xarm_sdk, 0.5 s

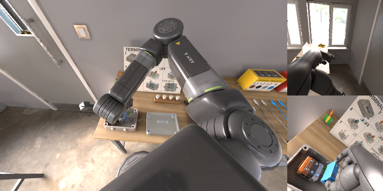R 330 -87 110, 0 0 -100, 80 -59 0, 30, tips 15 15 124, 15 75 125, 6 45 63, -10 43 56, -22 42 51. L 293 445 449, 74 -9 -66, -40 -86 -33, 96, tips 15 12 123, 21 -106 124, 4 -106 125, -13 -107 122, -28 -104 102. Base. Head -32 50. Camera 59 -39 552, 53 -34 -78, -54 -84 1
right.set_servo_cartesian([330.1, -87.5, 110.5, 180.0, 0.0, 53.6])
right.set_gripper_position(270)
right.move_thumb(15.1, 14.6, 124.3)
right.move_index(14.7, 74.8, 125.1)
right.move_middle(6.4, 45.3, 63.0)
right.move_ring(-10.5, 43.3, 55.5)
right.move_little(-22.1, 42.0, 51.2)
left.set_servo_cartesian([293.5, 444.9, 448.6, -153.6, -42.3, -43.3])
left.set_gripper_position(850)
left.move_thumb(15.0, 12.0, 123.1)
left.move_index(21.1, -105.6, 124.2)
left.move_middle(4.0, -106.2, 125.3)
left.move_ring(-12.6, -106.9, 121.5)
left.move_little(-28.2, -104.4, 102.2)
base.move(0.0, 0.0, 0.0)
head.move(-32.3, 50.5)

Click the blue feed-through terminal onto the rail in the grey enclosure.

right.set_servo_cartesian([332.3, -87.1, 80.7, 179.9, -0.4, 53.5])
right.set_gripper_position(136)
right.move_thumb(16.1, 33.8, 121.1)
right.move_index(17.1, 55.6, 121.1)
right.move_middle(6.4, 44.5, 63.6)
right.move_ring(-10.7, 43.7, 55.3)
right.move_little(-21.6, 41.9, 51.2)
left.set_servo_cartesian([293.7, 445.6, 448.2, -153.6, -42.3, -43.3])
